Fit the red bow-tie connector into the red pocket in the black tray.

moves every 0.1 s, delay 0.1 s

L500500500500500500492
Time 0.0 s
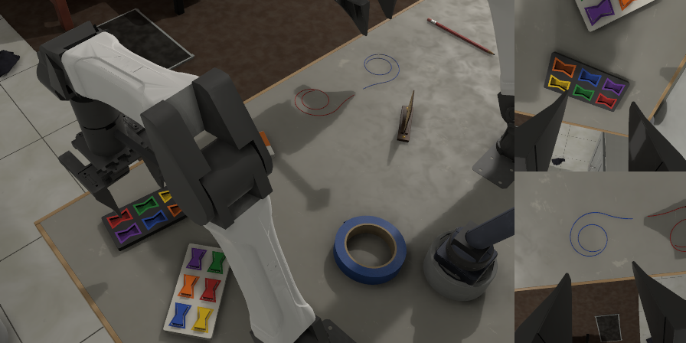C552 R561670475501600498429499429075 L456672370501600499429501429075

L505501495500497500500
L512503488500493500491
L521506479500488501500
L527508472500484502492
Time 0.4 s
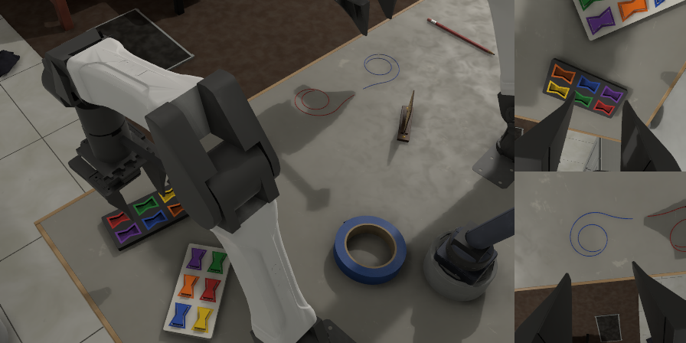C552 R561670475501600498429499429075 L460673367502600499434500425058

L531512469501481502500
L531515470501481502492
L530519470500481502500
L530522470500481502500
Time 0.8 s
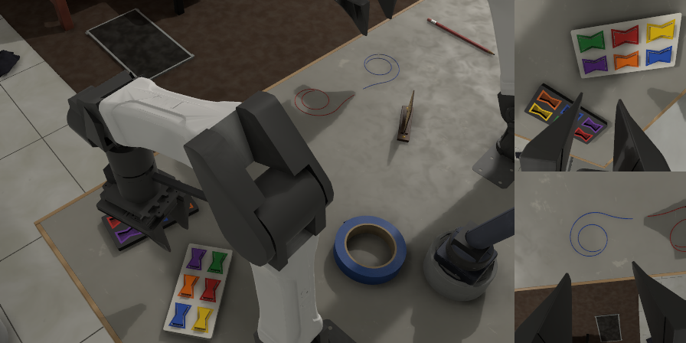C552 R561670475501600498429499429075 L472679355500600500454500411042

L526521473500482502500
L521518479501483501500
L514514486501486501500
L509510490500489501500
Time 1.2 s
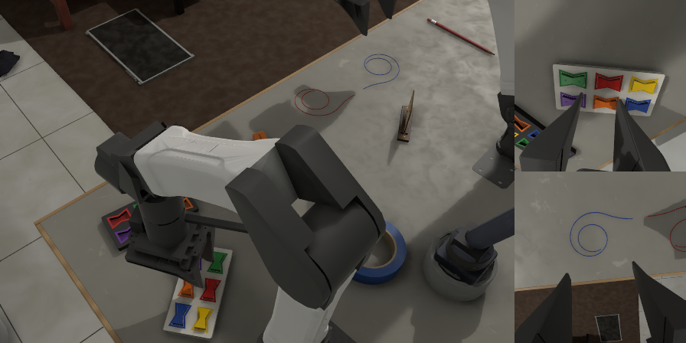C552 R561670475501600498429499429075 L481686345499600500477500403042

L504505495500494501500
hold
L500501499
hold
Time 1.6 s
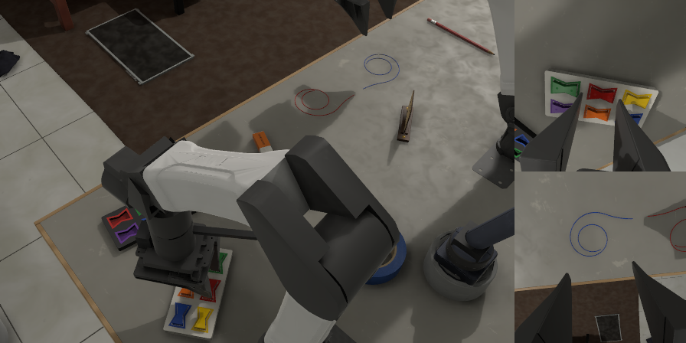C552 R561670475501600498429499429075 L483688343499600500483499401042

hold
L498503499
L497507499500499502500
L497509498
L498510498
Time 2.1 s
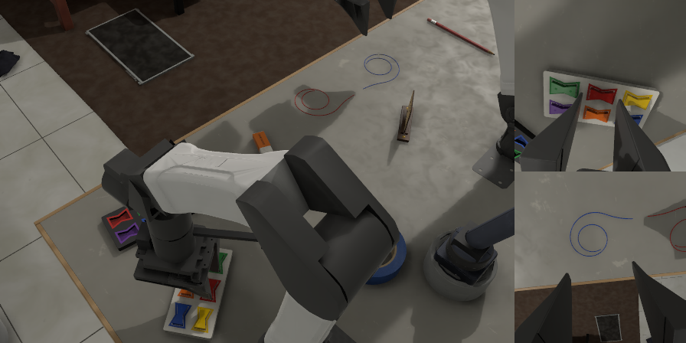C552 R561670475501600498429499429075 L483689343498600500484499401042

L499509499500499500500
L499507499
L499505499
hold
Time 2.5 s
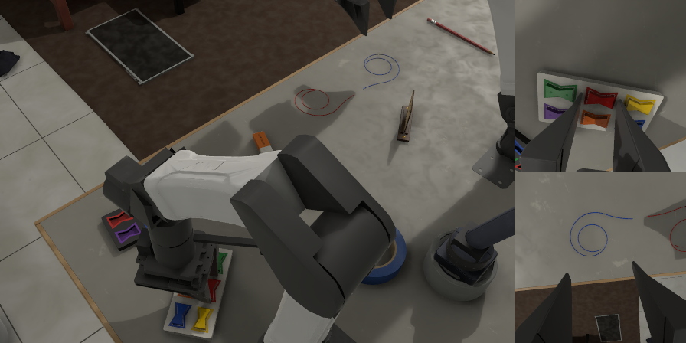C552 R561670475501600498429499429075 L483692343498600500485500401042

hold
L500501499499500500494
hold
L499501500500499500493
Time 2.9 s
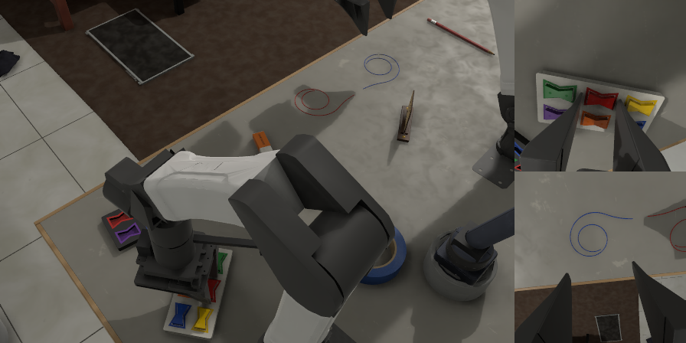C552 R561670475501600498429499429075 L483693343497600500484499401038

hold
L500501500499500500493
hold
L499499500
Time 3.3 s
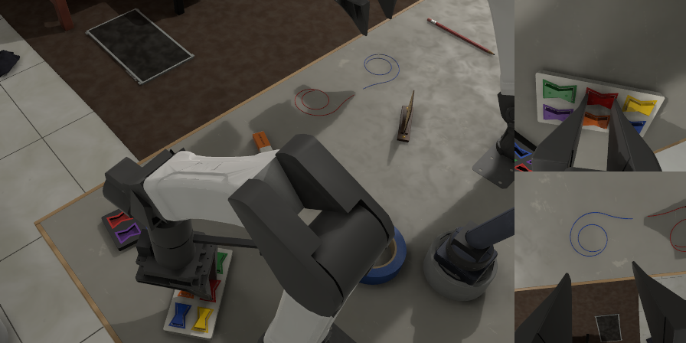C552 R561670475501600498429499429075 L483693343497600500484499401029

L499493500
L497486501500501500493
L490483508500505501504
L480483515500510501500
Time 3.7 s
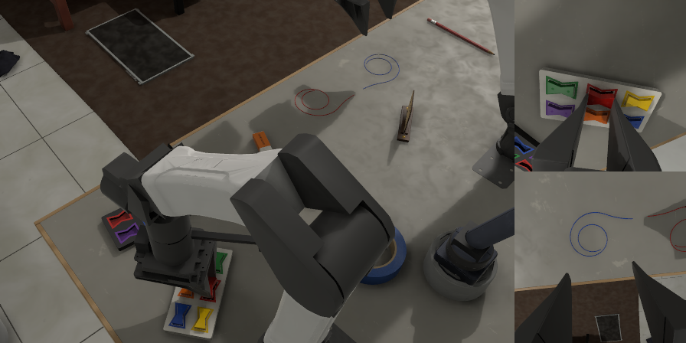C552 R561670475501600498429499429075 L482690343498600499483499401029

L470486523500514500500
L465490528499518500500
L465495530499520500500
L465498530499521499500
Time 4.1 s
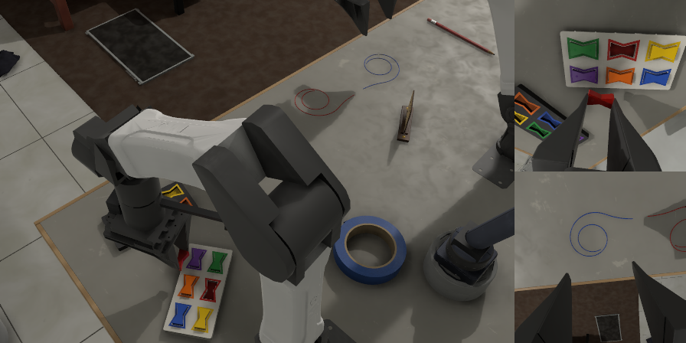C552 R561670475501600498429499429075 L470685353497600500464499407029

L465499530499521499500
L464500530499521499500
L465503529499521499500
L466506527499521499500
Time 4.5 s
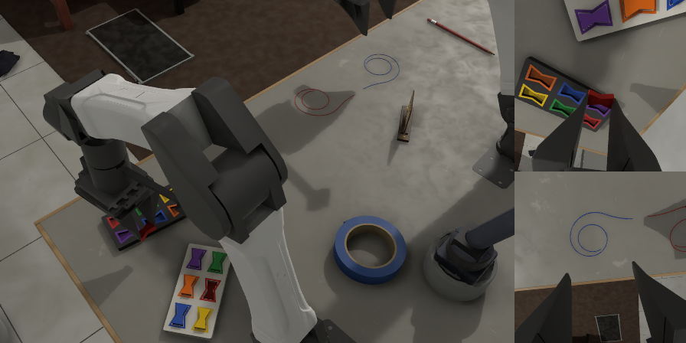C552 R561670475501600498429499429075 L455684366497600501439498421029

L473508523499519499500
L478510519499517499500
L486510513500514499500
L493509507500510498500
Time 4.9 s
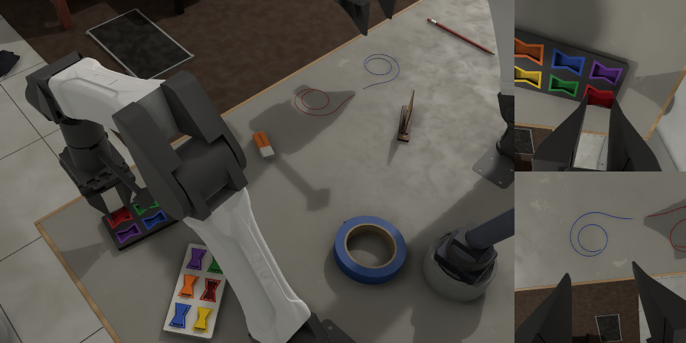C552 R561670475501600498429499429075 L444687374497600501421498439029

L498505503
hold
L500501501500501500500
L501501501
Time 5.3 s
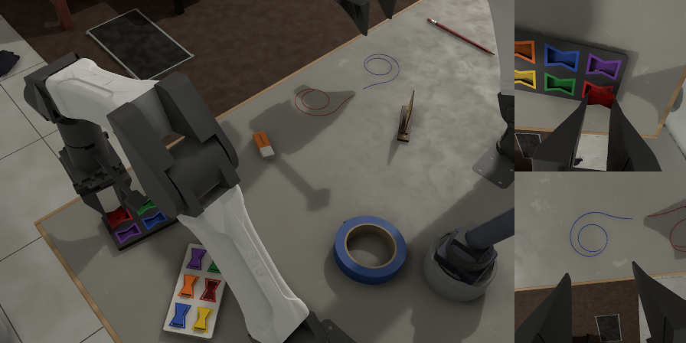C552 R561670475501600498429499429075 L443689375497600501418498443029

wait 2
L503504501
L504507503
L503508502
L502509501
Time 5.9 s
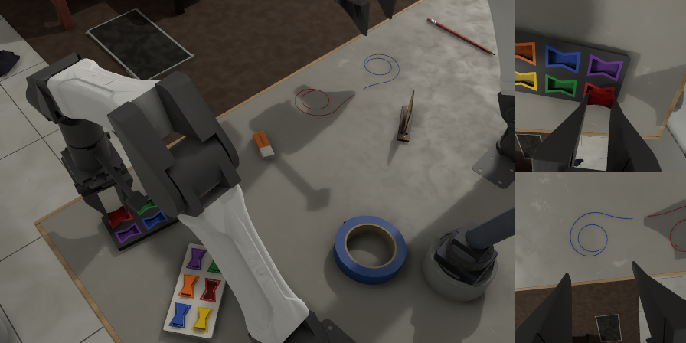C552 R561670475501600498429499429075 L443690376497600501417498444029

L501510500
L501510500
hold
hold
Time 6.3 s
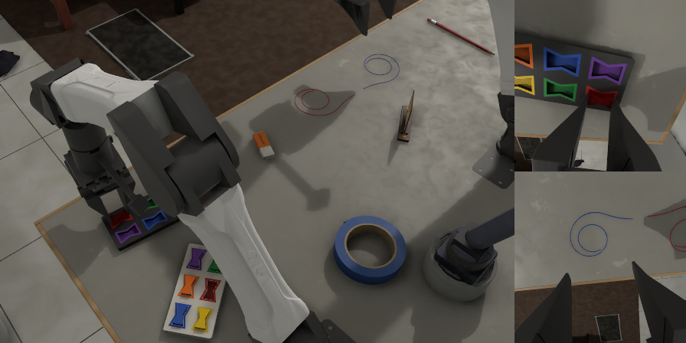C552 R561670475501600498429499429075 L443692376497600501417498444029

hold
L501506500
hold
L501503501
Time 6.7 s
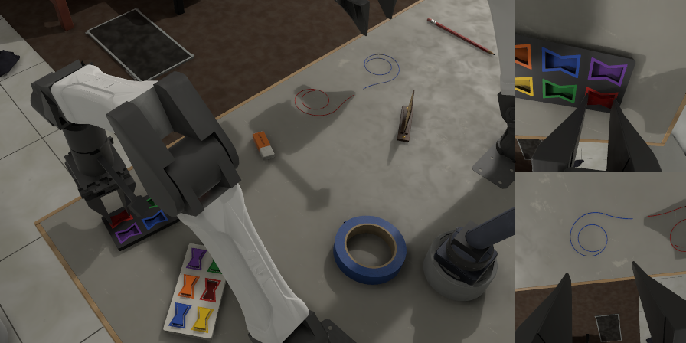C552 R561670475501600498429499429075 L443693376497600501417498444029

L501501500500500499510
L501501502500500499509
hold
hold
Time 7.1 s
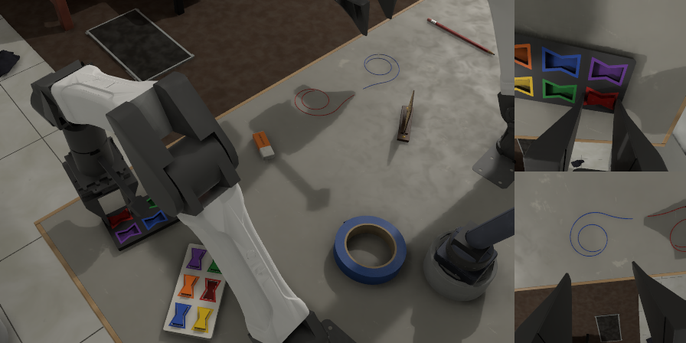C552 R561670475501600498429499429075 L444693376498600501417499444038

L500499500500500500500
L500493500
L499484501
L500468503
L499457501
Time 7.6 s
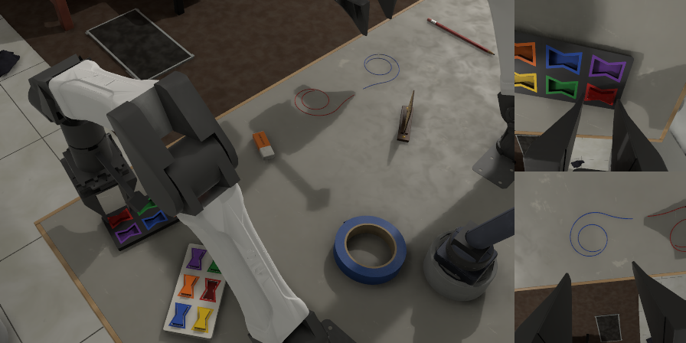C552 R561670475501600498429499429075 L444689376498600500417499444038

L499456500
L500465500
L502478501
L501490500
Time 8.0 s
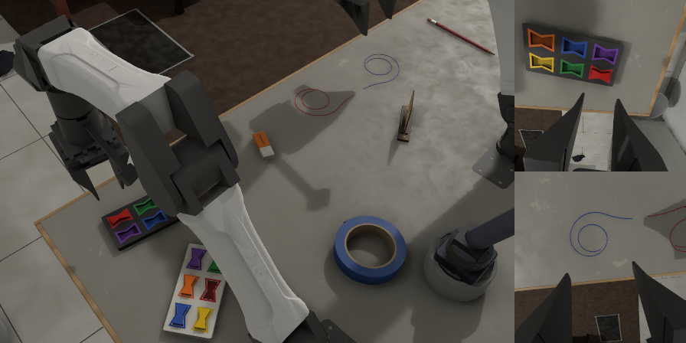C552 R561670475501600498429499429075 L443674376498600501417499444038

hold
hold
hold
hold
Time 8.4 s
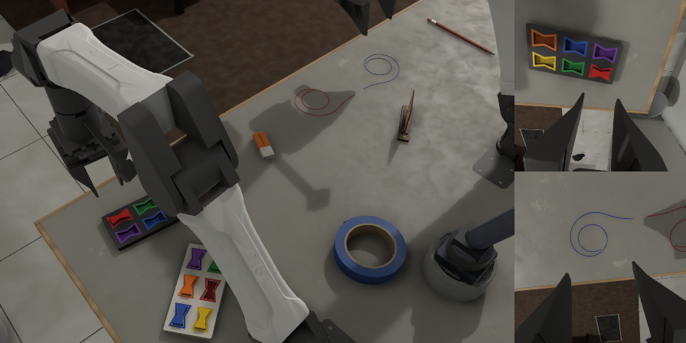C552 R561670475501600498429499429075 L443673376498600501417498444038

hold
hold
hold
hold
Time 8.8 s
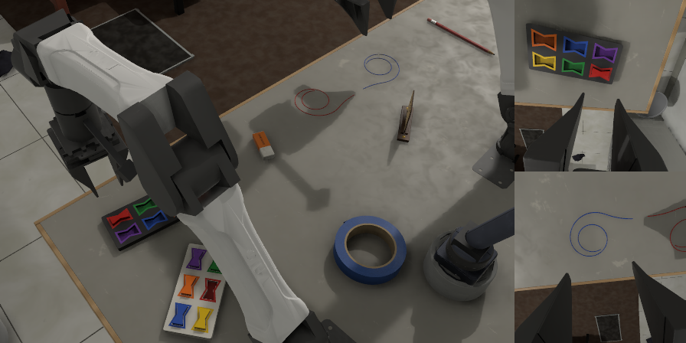C552 R561670475501600498429499429075 L443673376498600501417498444038

done
